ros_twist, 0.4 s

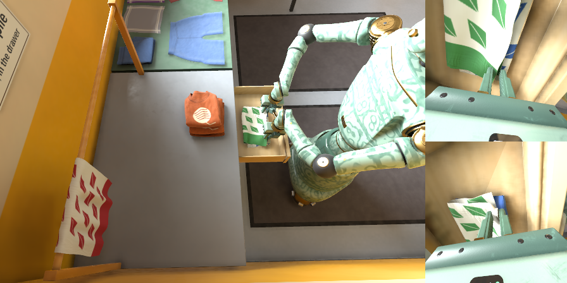R 463 -174 731, 18 -3 -98, -98 0 -18, 15. L 466 -16 730, 18 -2 -98, -98 -1 -18, 16. Base. Camera 754 537 1896, 0 -41 -91, -100 1 -1

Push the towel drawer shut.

right_twist: {linear: {x: -0.043, y: -0.001, z: 0.025}, angular: {x: -0.01, y: 0.06, z: 0.00}}
right_gripper: {position: 0.015}
left_twist: {linear: {x: -0.042, y: 0.000, z: 0.025}, angular: {x: 0.00, y: 0.05, z: 0.00}}
left_gripper: {position: 0.016}
cmd_vel: {linear: {x: 0.000, y: 0.000}, angular: {z: 0.000}}
